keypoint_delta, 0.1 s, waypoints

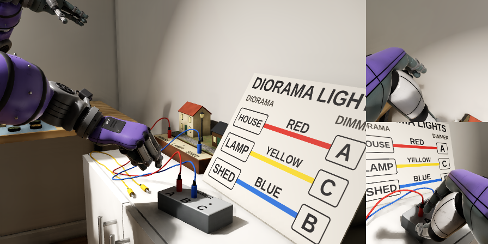R -69 261 768, 40 86 32, 88 -27 -39, 10, tips 16 29 124, 16 64 126, 6 43 74, -9 40 66. L -351 -52 1299, 78 60 -17, -30 13 -94, 96, tips 15 12 123, 21 -106 124, 4 -106 125, -13 -107 122. Base. Camera 1159, 0 22 98, 100 0 0

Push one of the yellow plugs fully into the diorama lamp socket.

R495490532491515463485515475t500500500i499501500m500500500r500500499 L500500500 B500500500
